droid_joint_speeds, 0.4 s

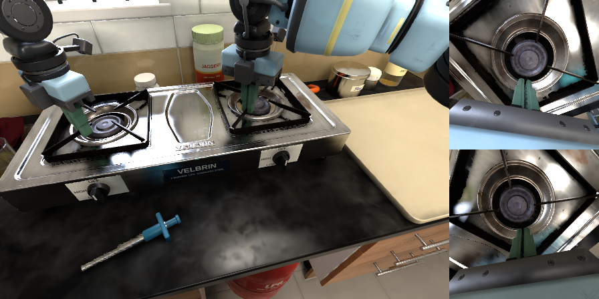R joints 136 24 -96 71 -78 95 -91, 613 -157 956, 0 -1 -100, -66 -75 1, 3. L joints 133 30 -91 75 97 -97 4, 610 193 952, 1 0 -100, -66 -75 -1, 3. Torso joints 330. Base. Head -12 45. Camera 217 -17 1233, 69 -15 -71, -21 -98 0

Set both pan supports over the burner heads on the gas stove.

[0.00, 0.01, 0.00, 0.03, 0.00, 0.00, 0.01, 1.00, 0.00, 0.02, 0.00, 0.03, 0.00, 0.00, 0.01, 1.00, 0.000, 0.000, 0.000, -0.002, 0.00, 0.00]
